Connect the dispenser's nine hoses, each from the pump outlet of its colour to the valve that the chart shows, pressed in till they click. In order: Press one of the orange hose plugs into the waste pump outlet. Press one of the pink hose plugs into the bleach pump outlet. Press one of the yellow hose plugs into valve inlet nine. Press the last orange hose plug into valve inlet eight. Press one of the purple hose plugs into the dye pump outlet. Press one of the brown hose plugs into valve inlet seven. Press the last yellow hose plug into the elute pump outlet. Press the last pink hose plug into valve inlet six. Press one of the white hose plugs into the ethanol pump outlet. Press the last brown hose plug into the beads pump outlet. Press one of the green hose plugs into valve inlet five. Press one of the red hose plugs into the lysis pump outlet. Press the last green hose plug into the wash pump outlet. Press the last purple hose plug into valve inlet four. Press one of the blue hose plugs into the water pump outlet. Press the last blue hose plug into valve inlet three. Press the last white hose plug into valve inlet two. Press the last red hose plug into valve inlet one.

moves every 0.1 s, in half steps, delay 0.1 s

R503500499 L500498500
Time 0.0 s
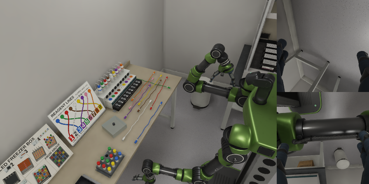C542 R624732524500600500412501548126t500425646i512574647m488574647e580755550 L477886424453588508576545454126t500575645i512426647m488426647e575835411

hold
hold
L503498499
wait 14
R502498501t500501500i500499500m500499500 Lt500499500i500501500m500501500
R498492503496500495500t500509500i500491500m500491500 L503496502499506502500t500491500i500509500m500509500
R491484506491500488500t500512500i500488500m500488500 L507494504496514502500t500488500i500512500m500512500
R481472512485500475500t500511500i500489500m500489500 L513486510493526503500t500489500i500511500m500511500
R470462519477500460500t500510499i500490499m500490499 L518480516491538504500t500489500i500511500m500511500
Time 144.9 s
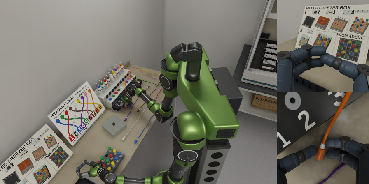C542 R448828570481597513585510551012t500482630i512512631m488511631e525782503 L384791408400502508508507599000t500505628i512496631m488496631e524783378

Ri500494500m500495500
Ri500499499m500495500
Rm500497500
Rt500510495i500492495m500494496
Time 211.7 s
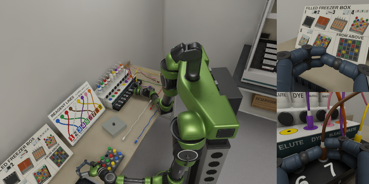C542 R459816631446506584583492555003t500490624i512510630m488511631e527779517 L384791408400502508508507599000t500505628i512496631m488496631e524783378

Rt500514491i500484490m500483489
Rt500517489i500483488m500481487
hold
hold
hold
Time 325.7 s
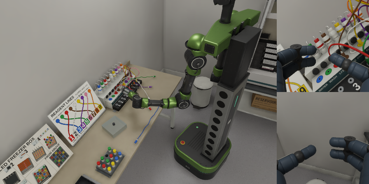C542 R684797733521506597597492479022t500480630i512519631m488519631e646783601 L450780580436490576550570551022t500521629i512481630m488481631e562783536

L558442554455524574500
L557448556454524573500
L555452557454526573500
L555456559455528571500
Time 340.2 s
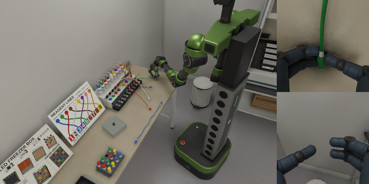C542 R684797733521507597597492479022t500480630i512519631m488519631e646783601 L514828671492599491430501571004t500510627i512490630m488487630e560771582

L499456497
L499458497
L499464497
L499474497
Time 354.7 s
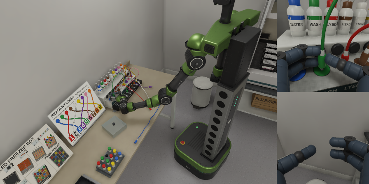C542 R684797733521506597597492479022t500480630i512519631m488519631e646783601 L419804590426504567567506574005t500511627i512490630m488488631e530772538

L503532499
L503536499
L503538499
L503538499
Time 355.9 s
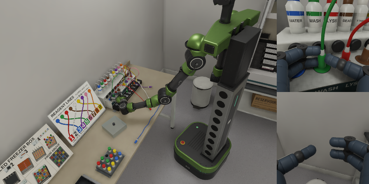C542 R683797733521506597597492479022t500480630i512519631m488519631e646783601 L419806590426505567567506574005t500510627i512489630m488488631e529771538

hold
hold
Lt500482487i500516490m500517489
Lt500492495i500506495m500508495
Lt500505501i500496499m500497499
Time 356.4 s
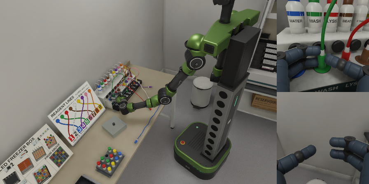C542 R683797733521506597597492479022t500480630i512519631m488519631e646783601 L419806590426504567567506574005t500511627i512489630m488488631e529771538

Lt500509503i500492500m500494500
Lt500510503i500491500m500493500
Lt500508502i500493501
Lt500503501i500497501m500498500
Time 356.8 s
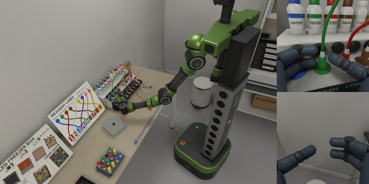C542 R684797733521506597597492479022t500480630i512519631m488519631e646783601 L419805590426504567567506574020t500519629i512482630m488482631e529771538

hold
L504500498t500499500i500501500
L508496495
L514492488
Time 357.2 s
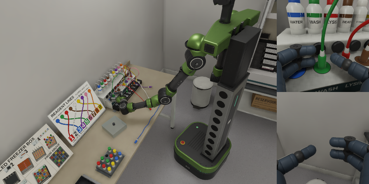C542 R683797733521506597597492479022t500480630i512519631m488519631e646783601 L419805590426504567567506574023t500521630i512480631m488481631e529771538

L521484480
L530474467
L538462453
L545450441
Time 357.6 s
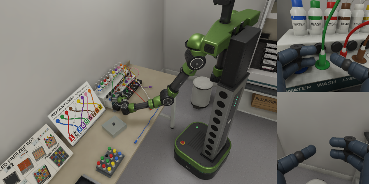C542 R683797733521506597597492479022t500480630i512519631m488519631e646783601 L422803586426504567567506574023t500521630i512481631m488481631e533773537

L552438433
L558434432499500497500
L564436441497500493500
L570444458493500489500
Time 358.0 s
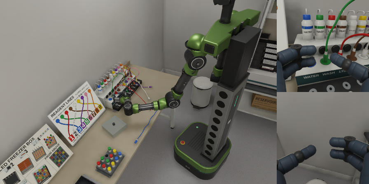C542 R684797733521506597597492479022t500480630i512519631m488519631e646783601 L430793576426505567567506574023t500521630i512481631m488481631e543778534

L577456481488498481500
L583470506484496472500
L590484529481494463500
L596492549479494454500
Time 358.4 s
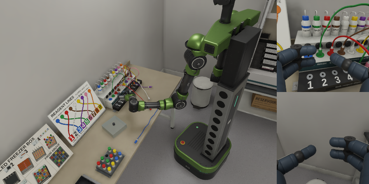C542 R684797733521506597597492479022t500480630i512519631m488519631e646783601 L442787573426518565567503574023t500521630i512481631m488481631e555782534

L601498561477490449500
L606502569476488443500
L607508574476486439500
L606510580476484436500
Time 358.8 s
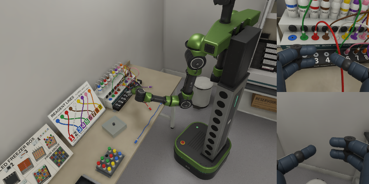C542 R684797733521506597597492479022t500480630i512519631m488519631e646783601 L458788583433547557562495578022t500521630i512481631m488481631e567784537

L603514586477480434500
L599518591477478434500
L595520595477476434500
L590524599477472434500
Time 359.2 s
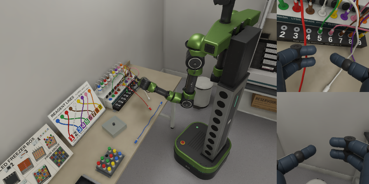C542 R684797733521506597597492479022t500480630i512519631m488519631e646783601 L474792597449575542550486585022t500521630i512481631m488481631e572784538

L585528603477468434500
L581534605476462436500
L576536607474458435500
L571540604474456440500
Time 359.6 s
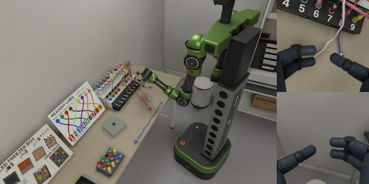C542 R684797733521507597597492479022t500480630i512519631m488519631e646783601 L488797613474594523528484595022t500521630i512481631m488481631e567783542

L564544599473454444500
L553552586475456452500
L544560571479462461500
L530564551485472475500
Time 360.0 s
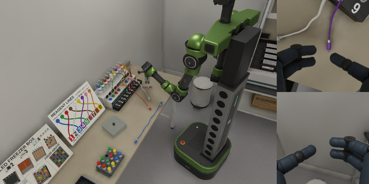C542 R684797733521507597597492479022t500480630i512519631m488519631e646783601 L498805628500600505501495600022t500521630i512481631m488481631e559781552

L519564530490482485500
L511556513495490492500
L507544504
L504528500
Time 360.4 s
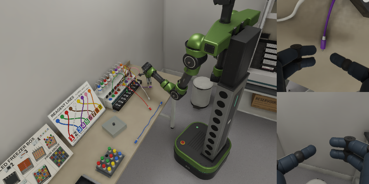C542 R684797733521507597597492479022t500480630i512519631m488519631e646783601 L502815633509600500490501600022t500521630i512481631m488481631e557780556

hold
L501506498
hold
hold
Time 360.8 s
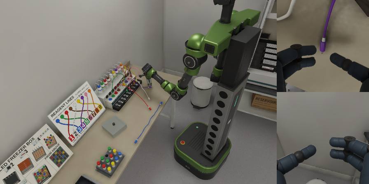C542 R684797733521507597597492479022t500480630i512519631m488519631e646783601 L502818633509600500490501599022t500521630i512481631m488481631e558780556

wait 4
L499500497
hold
hold
hold
L501502498501500498500
L501510498500500496500
L503522499500502496500
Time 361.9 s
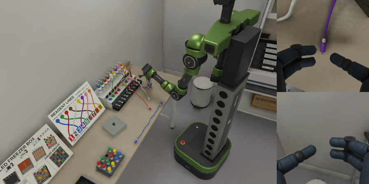C542 R684797733521507597597492479022t500480630i512519631m488519631e646783601 L502818633509600500490501599022t500521630i512481631m488481631e558780556

L503534499500502496500
L503542499
L501544498
L501540498
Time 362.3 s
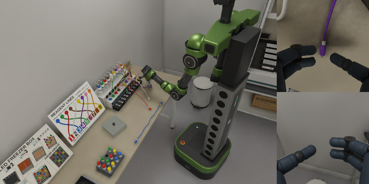C542 R684797733521507597597492479022t500480630i512519631m488519631e646783601 L502823633512599500491501600022t500521630i512481631m488481631e558780556

L501536498
L501530498
L501524498
L501516498
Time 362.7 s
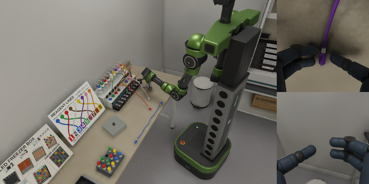C542 R684797733521507597597492479022t500480630i512519631m488519631e646783601 L502829633512599500491501600022t500521630i512481631m488481631e558780555

hold
Lt500496501i500505500m500505500
hold
Lm500505500
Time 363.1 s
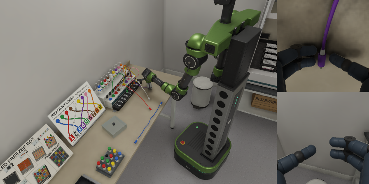C542 R684797733521507597597492479022t500480630i512519631m488519631e646783601 L502830634512599501491500600020t500519628i512482630m488481631e558780555

Lt500497502i500504501m500505500
Lt500497502i500504501m500505500
Li500504501m500502500
Lt500503502i500504501m500500499
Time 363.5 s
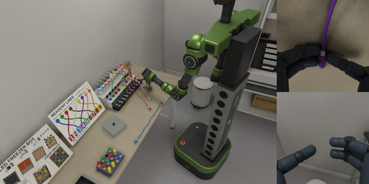C542 R684797733521507597597492479022t500480630i512519631m488519631e646783601 L502830634511599501491500600010t500514628i512488630m488487631e558780555

Lt500497499i500503499m500505498
Lt500488492i500509495m500512493
Lt500480485i500514490m500518489
Lt500479484i500516490m500518488
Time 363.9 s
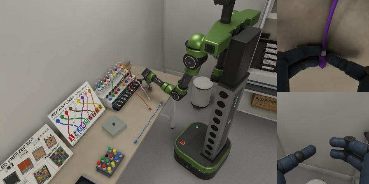C542 R684797733521507597597492479022t500480630i512519631m488519631e646783601 L502830634511599501491500600007t500513628i512490629m488488631e558780555

Li500515491m500518489
L502500497t500481487i500515492
L502492497
L502480497
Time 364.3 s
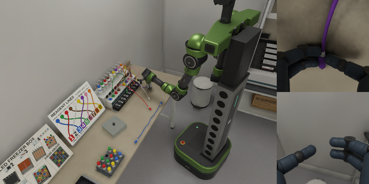C542 R684797733521507597597492479022t500480630i512519631m488519631e646783601 L502830633512599500491501600005t500511625i512491628m488488630e558780555

L501468498
L501456498
L501452498
L501456498
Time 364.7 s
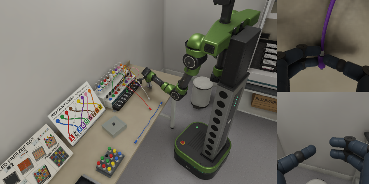C542 R684797733521507597597492479022t500480630i512519631m488519631e646783601 L502826633512599500491501600003t500509624i512489630m488487632e558780555

L499466497
L499476497
L501486498
hold
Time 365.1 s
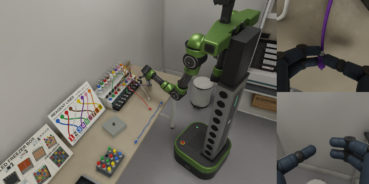C542 R684797733521507597597492479022t500480630i512519631m488519631e646783601 L502821633512599500491501600003t500508624i512489631m488487632e558780556

hold
hold
hold
L504492498502502501500
L509484496501502505500
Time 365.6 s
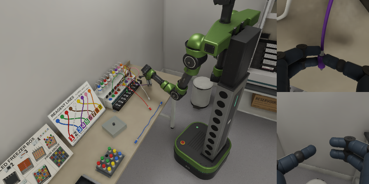C542 R684797733521507597597492479022t500480630i512519631m488519631e646783601 L502820633512599500491501600003t500508624i512489631m488487632e558780556

L519466493501506510500
L528450489500508516500
L535424484500512523500
L540404477500516531500
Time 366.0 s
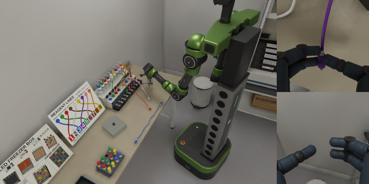C542 R684797733521506597597492479022t500480630i512519631m488519631e646783601 L505814632506600500494500600003t500508624i512489631m488487632e560781555

L537386466502522536500
L530374455504528540500
L512370442506536544500
L493372430507544546500
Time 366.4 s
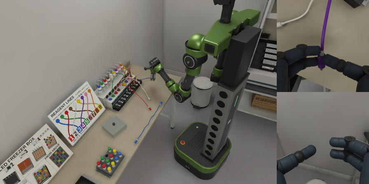C542 R684797733521506597597492479022t500480630i512519631m488519631e646783601 L509796627486599502507498600003t500508624i512489631m488487632e565782551

L471382421510552548500
L451394414512556549500
L437410411517556550500
L428426410519554549500
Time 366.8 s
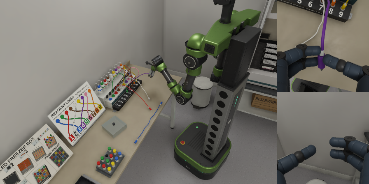C542 R684797733521506597597492479022t500480630i512519631m488519631e646783601 L504778615463591516535498594003t500508624i512489631m488487632e567783546

L423446411522550548500
L419464414525544548500
L415484416529536545500
L413500417531530545500t500485490i500518488m500520486
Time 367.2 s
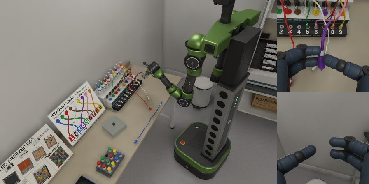C542 R684797733521506597597492479022t500480630i512519631m488519631e646783601 L491769602448576539559499581003t500508624i512489631m488487632e568784541

L407514418537524543500
L406526420540520543500
L405538421540516543500
L409548426539512540500
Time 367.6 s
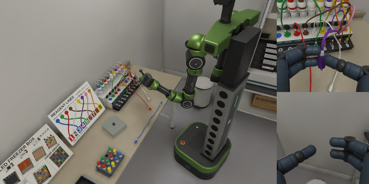C542 R684797733521506597597492479022t500480630i512519631m488519631e646783601 L476771590441553560570498571003t500508624i512489631m488487632e572784537

L412558433534508537500
L419564441531504533500
L425572454526504530500
L430576465521504527500
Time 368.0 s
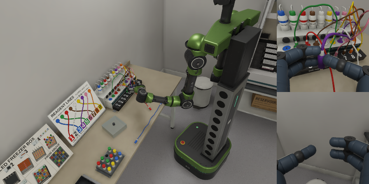C542 R684797733521506597597492479022t500480630i512519631m488519631e646783601 L462780580436528571574499567003t500508624i512489631m488487632e569784536

L436580475516502524500
L439580484513502522500
L446580493510502518500
L454578503508502517500
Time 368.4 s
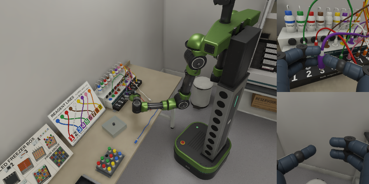C542 R684797733521506597597492479022t500480630i512519631m488519631e646783601 L451793577435513575575503566003t500508624i512489631m488487632e561783535

L464570518506502513500
L475558534504502512500
L487544556504502509500
L498534573
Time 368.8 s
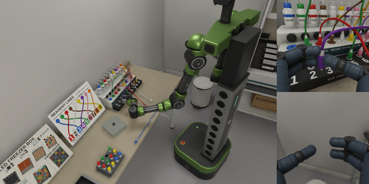C542 R683797733521506597597492479022t500480630i512519631m488519631e646783601 L445803580435505576576506565003t500508624i512489631m488487632e552781534

L505524585
L508518587
L507516577
L505514561
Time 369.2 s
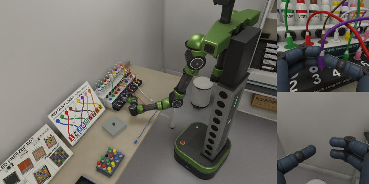C542 R684797733521506597597492479022t500480630i512519631m488519631e646783601 L445808593435503576576507565003t500508624i512489631m488487632e550780537

L501512540
L498508522
L498506511
hold
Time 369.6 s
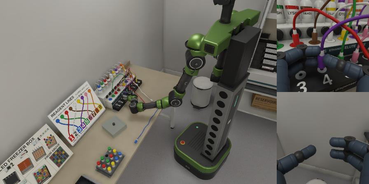C542 R684797733521506597597492479022t500480630i512519631m488519631e646783601 L445810600435503576576507565003t500508624i512489631m488487632e549780539

hold
hold
hold
hold
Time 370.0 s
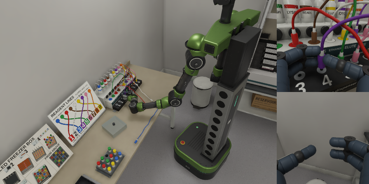C542 R684797733521506597597492479022t500480630i512519631m488519631e646783601 L445810600435503576576507565003t500508624i512489631m488487632e549780539

L499502502
L496506507
L492508509
L492510509
L493510508
